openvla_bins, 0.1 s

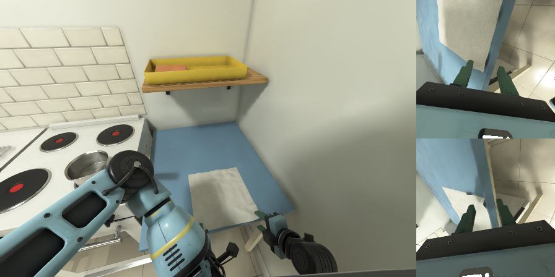R 199 318 536, -25 11 96, 17 98 -7, 45. L -24 349 500, -12 9 99, 16 98 -8, 51. Base. Head -3 40. Camera 1400, 0 -76 -64

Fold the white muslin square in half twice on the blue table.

128 130 130 129 128 128 103 128 130 130 129 127 129 125 128 128 128 128 128
